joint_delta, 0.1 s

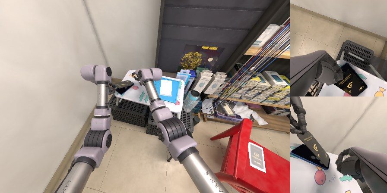R joints 66 -19 36 12 -53 -24, 783 20 621, 23 16 -96, 79 55 28, 0, tips 32 78 94, 26 110 122, 5 40 64, -11 38 59, -27 36 54. L joints 56 -5 68 7 -108 141, 712 184 644, 59 -57 -57, 36 -44 82, 0, tips 15 -44 124, 21 -53 126, 5 -52 125, -12 -43 56, -28 -40 51. Torso joints 45. Base. Head -3 53. Camera 234 -4 1149, 60 -3 -80, -5 -100 0

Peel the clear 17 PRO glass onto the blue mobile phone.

R523503492506468501500t500500500i500500500m500499501r500500500l500500501 L452516565539522503500t505470484i498520490m500514492r500500500l500500501 B500500500
